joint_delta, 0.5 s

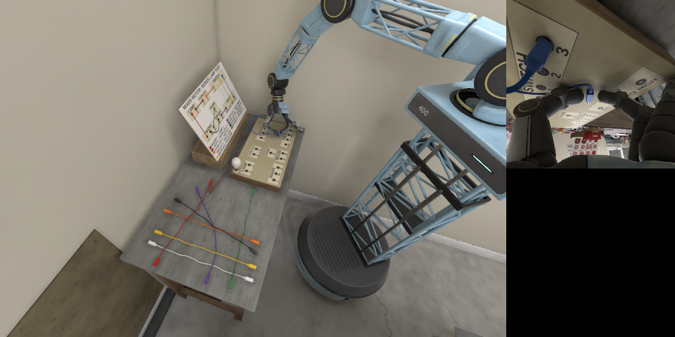R joints 62 83 -2 73 19 49 111, 392 -527 851, 1 44 -90, -99 15 6, 22, tips 0 -23 157, 30 125 156, 0 22 160, -30 125 157. Torso joints 844. Base. Camera 820 333 1732, -20 -58 -79, -96 26 6

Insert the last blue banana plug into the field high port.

R500505499493499504502488t500504501i500500500m500491500r500500500
